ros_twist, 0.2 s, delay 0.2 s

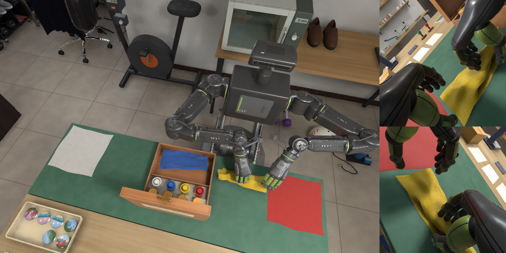R 394 11 786, -4 -3 -100, 86 51 -4, 32, tips 15 23 125, 21 70 125, 4 70 125, -13 70 121, -28 73 110. L 402 129 816, 19 -10 -98, -88 43 -22, 58, tips 15 -10 125, 21 -83 125, 4 -83 126, -12 -84 122, -28 -86 109. Base. Camera 862 -153 1864, -53 -12 -84, -24 97 1

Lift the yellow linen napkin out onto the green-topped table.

right_twist: {linear: {x: 0.006, y: 0.004, z: -0.009}, angular: {x: 0.02, y: -0.08, z: 0.00}}
right_gripper: {position: 0.017}
right_thumb: {thumb_x: 0.000, thumb_y: 0.015, thumb_z: 0.000}
right_index: {index_x: 0.000, index_y: -0.018, index_z: 0.000}
right_middle: {middle_x: 0.000, middle_y: -0.014, middle_z: 0.000}
right_ring: {ring_x: 0.000, ring_y: -0.014, ring_z: 0.000}
right_little: {little_x: 0.004, little_y: -0.023, little_z: 0.000}
left_twist: {linear: {x: 0.000, y: 0.000, z: 0.000}, angular: {x: 0.00, y: 0.00, z: 0.00}}
left_gripper: {position: 0.058}
left_thumb: {thumb_x: 0.000, thumb_y: 0.000, thumb_z: 0.000}
left_index: {index_x: 0.000, index_y: 0.000, index_z: 0.000}
left_middle: {middle_x: 0.000, middle_y: 0.000, middle_z: 0.000}
left_ring: {ring_x: 0.000, ring_y: 0.000, ring_z: 0.000}
left_little: {little_x: 0.000, little_y: 0.000, little_z: 0.000}
cmd_vel: {linear: {x: 0.000, y: 0.000}, angular: {z: 0.00}}
